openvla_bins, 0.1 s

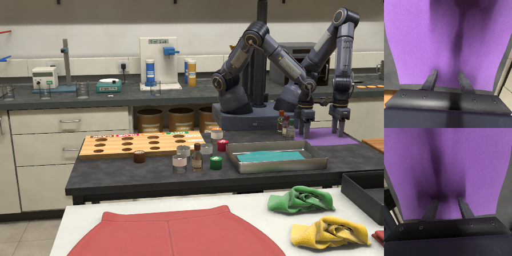R 501 28 1824, 0 96 28, 12 27 -95, 50. L 659 21 1843, 0 96 28, -11 -27 95, 50. Base. Camera 550, -1 -96 -28

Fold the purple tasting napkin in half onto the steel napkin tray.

128 128 128 128 128 128 115 128 128 128 128 128 128 115 128 128 128
